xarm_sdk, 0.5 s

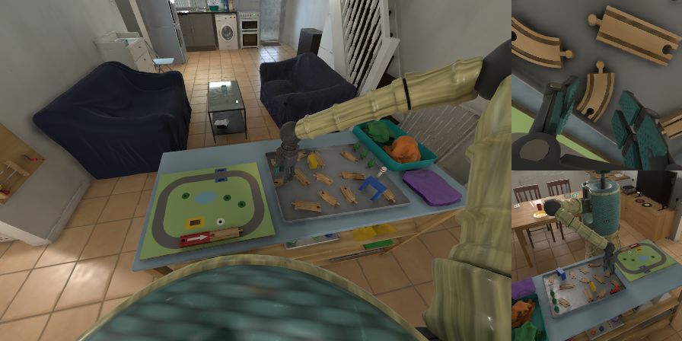R 670 -77 56, 0 1 -100, -81 -59 0, 56. Base. Camera 129 6 661, 68 6 -74, 9 -100 0
arm.set_servo_cartesian([670.2, -77.2, 56.4, -179.9, 0.3, -53.7])
arm.set_gripper_position(426)
base.move(0.0, 0.0, 0.0)

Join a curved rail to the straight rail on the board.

arm.set_servo_cartesian([668.8, -76.6, 34.3, -179.4, 0.1, -53.2])
base.move(0.1, 0.0, 0.0)
